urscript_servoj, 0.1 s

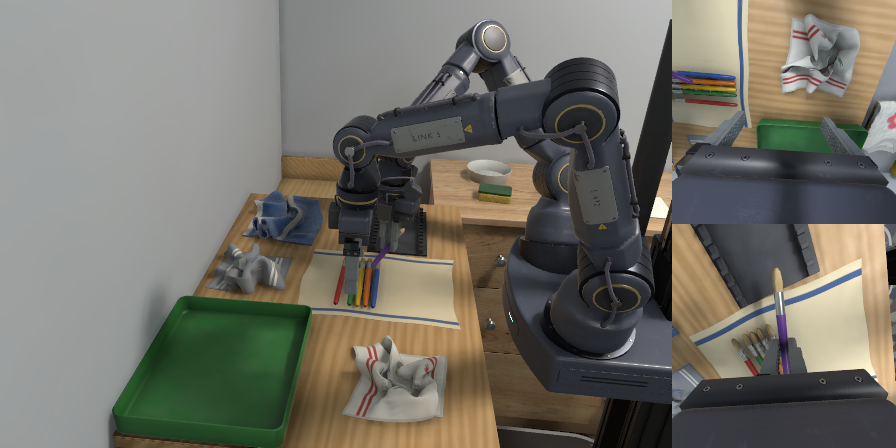R joints -7 37 21 103 -38 57 -21, 435 -68 64, 0 0 -100, -95 32 0, 12. L joints -7 24 -1 88 -21 72 13, 486 224 174, 0 0 -100, 0 100 0, 110. Torso joints 485. Base. Camera 418 1105 706, 10 -88 -46, -99 -13 2
servoj([-0.1215, 0.6542, 0.3722, 1.7941, -0.6600, 0.9995, -0.3670]) # right
rq_move(228) # right
servoj([-0.1248, 0.4115, -0.0155, 1.5288, -0.3598, 1.2608, 0.2316]) # left
rq_move(0) # left
set_torso([0.485])
set_base([0.000, 0.000, 0.0000])

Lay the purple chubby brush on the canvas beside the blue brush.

servoj([-0.1695, 0.7196, 0.4050, 1.7382, -0.6808, 1.0315, -0.4491]) # right
rq_move(235) # right
set_base([0.000, 0.000, 0.0001])
